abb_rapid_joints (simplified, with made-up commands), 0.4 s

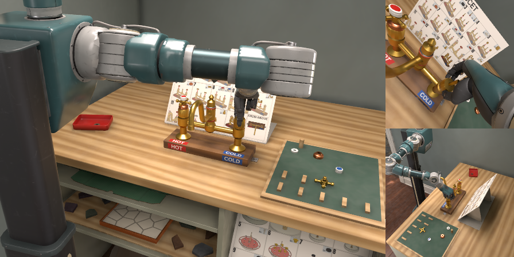R joints 71 91 -90 112 69 -38 23, 464 -382 1002, -1 0 -100, 99 14 -1, 31, tips 15 24 124, 24 69 125, 6 69 125, -10 42 56, -22 42 51. Torso joints 802. Base. Camera -636 -498 1512, 87 22 -45, 25 -97 2
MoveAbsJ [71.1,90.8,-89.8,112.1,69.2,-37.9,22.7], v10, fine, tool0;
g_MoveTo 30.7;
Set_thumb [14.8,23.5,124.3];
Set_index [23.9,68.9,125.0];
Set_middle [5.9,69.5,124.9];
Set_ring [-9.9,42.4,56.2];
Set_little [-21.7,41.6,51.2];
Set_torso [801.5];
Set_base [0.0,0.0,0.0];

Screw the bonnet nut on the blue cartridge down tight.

MoveAbsJ [69.6,85.5,-88.1,119.3,42.0,-62.7,77.7], v80, fine, tool0;
g_MoveTo 15.6;
Set_thumb [16.8,40.5,120.3];
Set_index [22.9,61.5,123.1];
Set_middle [6.1,61.0,122.1];
Set_ring [-9.9,43.2,55.4];
Set_little [-21.1,40.8,51.9];
Set_base [-0.1,0.0,0.0];
